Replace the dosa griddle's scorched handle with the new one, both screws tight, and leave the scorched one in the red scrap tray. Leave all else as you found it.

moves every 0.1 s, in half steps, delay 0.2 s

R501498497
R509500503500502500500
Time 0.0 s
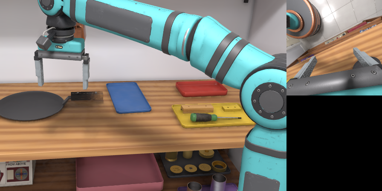C525 R453600476500600500400500505110

R520504510501506497495
R542514526502516493500
R565524543503526491495
R588534561504534486500
R605540574507540483495
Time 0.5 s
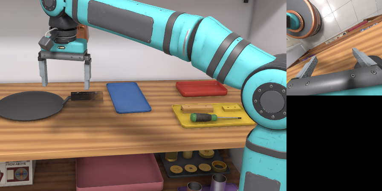C525 R457601479502600500401502510100

R613542580509544482500
R619544582511544482495
R619544584511546482500
R621544584513546481495
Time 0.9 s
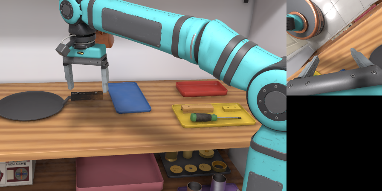C525 R475609493512599502407511535090

R622546586513546481500
R621544584515544482495
R621544584517544482500
R619544584517544482495
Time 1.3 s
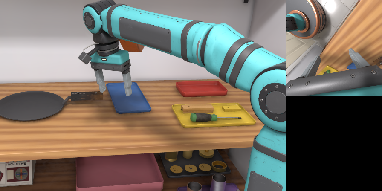C525 R492616505521598503418516556080

R620546586519544481500
R620546586520544483495
R622546586521542482500
R621544584521542482495
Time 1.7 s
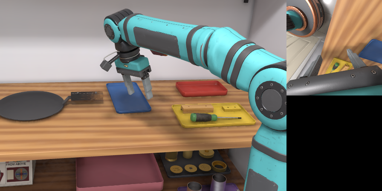C525 R511623519531595506436517575070

R621544584523542482500
R620542586524542483496
R617542583525540485500
R611540579525536485500
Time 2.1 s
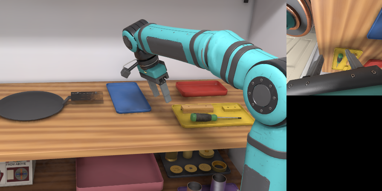C525 R530631532542591507457512590061

R591532564521530487500
R569524548518522490500
R544514530512514492500
R524504515507508496500
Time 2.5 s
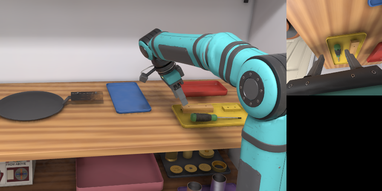C525 R546638545550586509477503597061

R510500505
hold
hold
hold
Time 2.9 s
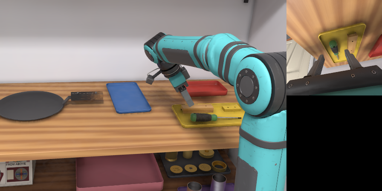C525 R550639548552585510481500598061

hold
hold
R501496497
hold
hold
R503496497
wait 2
R503498497500500500497
R508506499501500497500
R519518500502500493494
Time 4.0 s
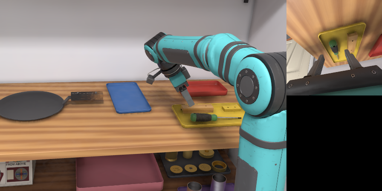C525 R550639547552585510481500598060

R539542504503500484495
R554562505504500480500
R557574506504500480500
R547576503503500484500
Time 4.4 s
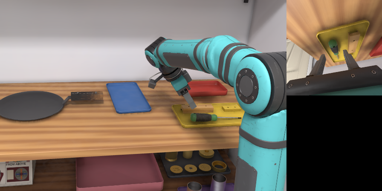C525 R556646548559580511481500598053

R532564502
R522548501
R513528500
hold
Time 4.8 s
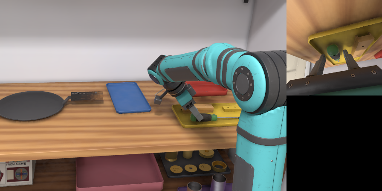C525 R562656549563577512482500598053

hold
hold
R501498497500500500494
hold
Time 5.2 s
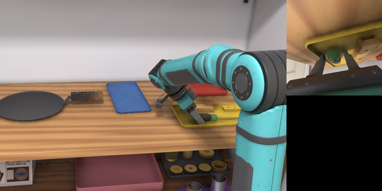C525 R562658549563577512482500598053

R501498497500500500494
R502498499500500500494
hold
R502498499500500500494
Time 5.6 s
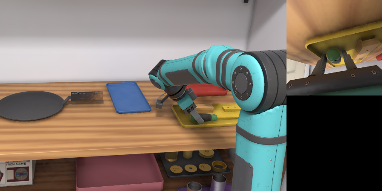C525 R562658549563576512482500598041

hold
R499498498501500502494
hold
hold
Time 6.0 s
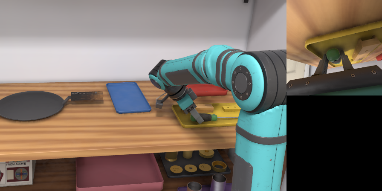C525 R562658549563577512482500598033

hold
R501498497500500500494
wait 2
R501484497499500509500
R499468498498500518500
R499438498493500536500
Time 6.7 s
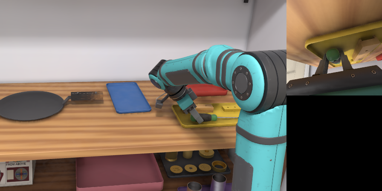C525 R562657549562577512481500598033

R497412497490500552500
R497390497488500570500
R495380497487500580500
R495378497484500585500
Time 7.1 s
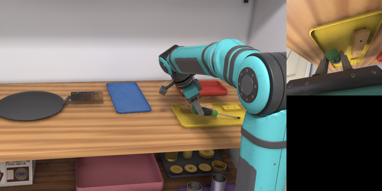C525 R562646549541591507482501598033

R496384499486500589500
R496396499484500590500
R496406499484500590500
R495422497484498590500
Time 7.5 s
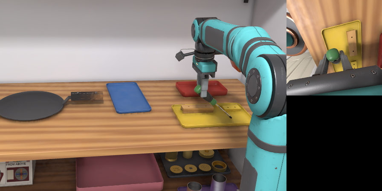C525 R561626548487599497482500598033

R496434499484498590500
R497452499486500583500
R499468498486500572500
R499492498489500550500
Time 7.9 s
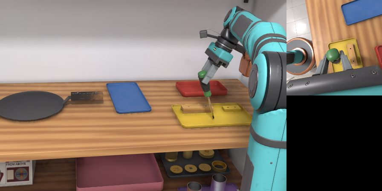C525 R560617548447584490481500598033

R499510498493500530500
R499514496
R499510496499500504500
R499504498502500493500
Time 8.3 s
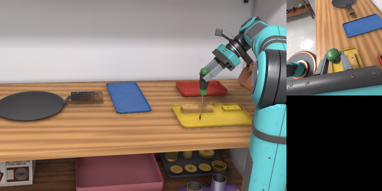C525 R560617548429569486481500598033

R499502498503500484500
R500504500506500468500
R502506499508500455500
R502508499511500444500
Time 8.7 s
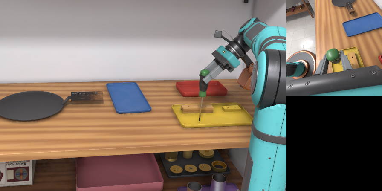C525 R560618548436576488481500598033

R502510499513500439500
R502512499512500437500
R504514501514500436500
R504516501512500437504
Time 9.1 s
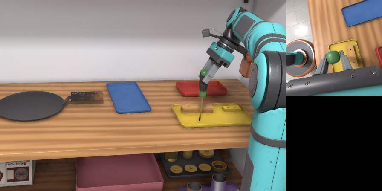C525 R560619548461592492481500598032

R506518498511500437500
R504522499509500446500
R504526499507500458500
R504536499504500473500
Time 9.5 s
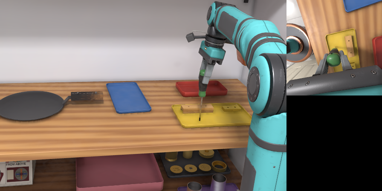C525 R561620549493600499481500598032

R502546499
R502552499
R501552497
R501544497
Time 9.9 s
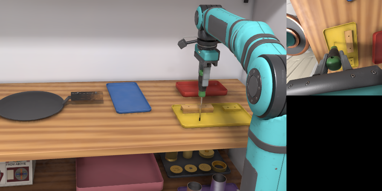C525 R561623549504600501481500598032

hold
hold
hold
hold
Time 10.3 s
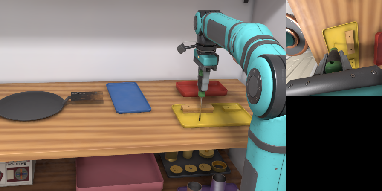C525 R561626549504600501481500598032

hold
R501504497500502500490
R497488499500506500500
R475464502500512500500
R447442505500518500500
R410430509501522502500
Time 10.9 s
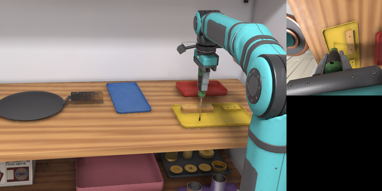C525 R559624549504600501485500599032

R386438513501526502500
R368448515501526502500
R360456516501528502500
R356466517501528504500
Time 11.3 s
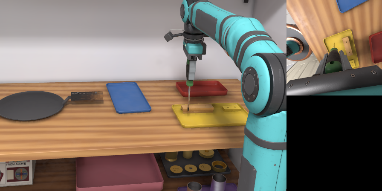C525 R544615551504600501497499600032

R356476517499528504500
R354484518499526504500
R354490518499526504500
R351494516501526504500
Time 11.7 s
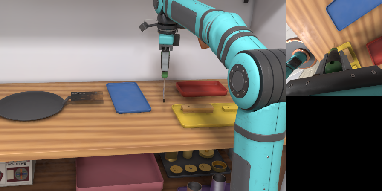C525 R521611554503600500513499599032

R353498516501526504500
R354498518501526502500
R354498518501526502500
R352498518499528504500
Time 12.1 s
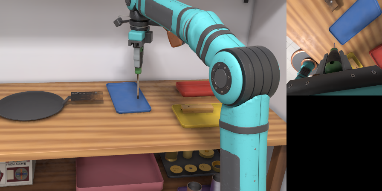C525 R494610558502600501529499596032

R354498518499528504500
R354498518499526504500
R356498517501526502500
R362498517501524502500
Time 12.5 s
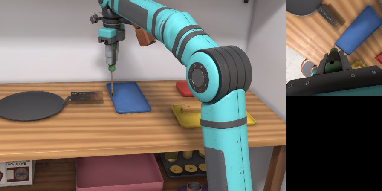C525 R470611561501600500544499590032

R374496515501524502500
R401496512499518504500
R430496507499514503500
R461496503
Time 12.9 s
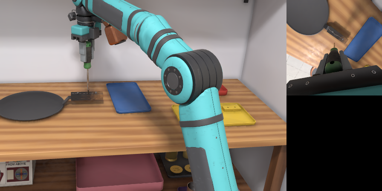C525 R452611564501600500554499584032

hold
hold
hold
hold
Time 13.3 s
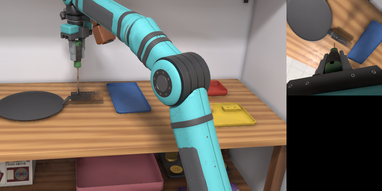C525 R447611564500600500557500582032

R499498504501498502500
R498498513503494501500
R496500527503490503500
R495504535503488503500
R498508530503490503500
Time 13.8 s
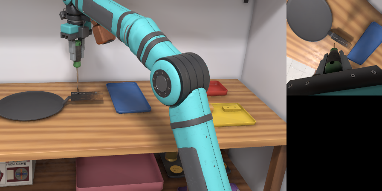C525 R446611567499600501554500584032

R500512519
R503514508
R503514501501492502500
R503510501500456500500
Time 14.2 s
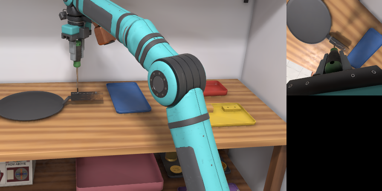C525 R445613571498600502550500586032

R502504499500412500500
R502502499500378500500
R502502499500364500500
R502502499500358500500
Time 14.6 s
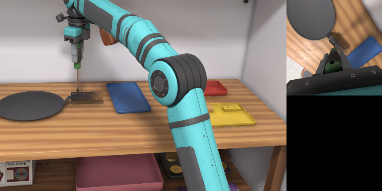C525 R446614571498600501515500599032

R500502500500356500500
R500500500500356500500
R500500500500356500500
R499500498501356502500
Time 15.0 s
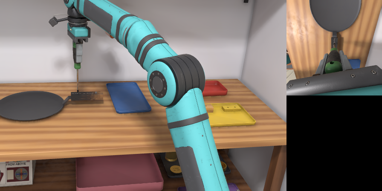C525 R445614571498600499440500580032

R499500498501356502500
R499500498501356502500
R499500498501356502500
R499500498501356502500
